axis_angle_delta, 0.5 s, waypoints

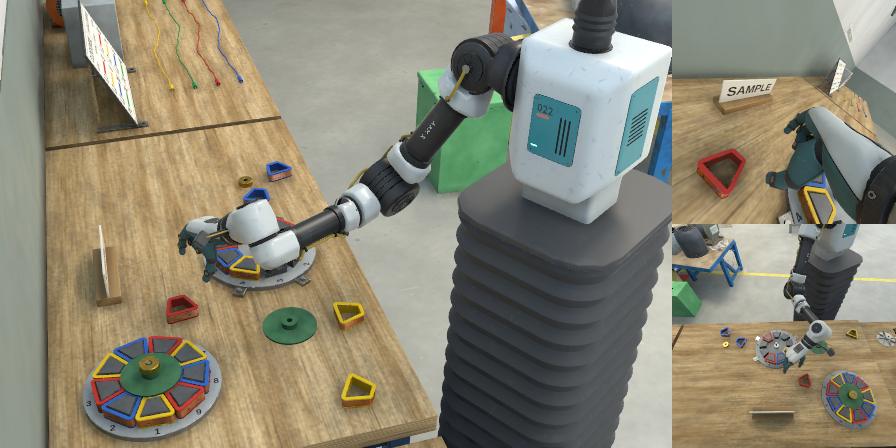R 423 -560 73, 16 -27 -95, -7 -96 26, 46, tips 15 5 124, 15 89 125, 6 43 74, -10 39 64, -22 39 59. Base. Camera 1193 580 1093, -59 -57 -57, -69 72 0

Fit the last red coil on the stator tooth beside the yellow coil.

position: 6.5 3.2 -2.1; rotation: 0.42 -0.63 -0.66 27.4; gripper: 4.6; thumb: 0.0 0.0 0.0; index: 0.0 0.0 0.0; middle: 0.0 0.0 0.0; ring: 0.0 0.1 0.1; little: 0.0 0.0 0.0
base: 0.0 0.0 0.0
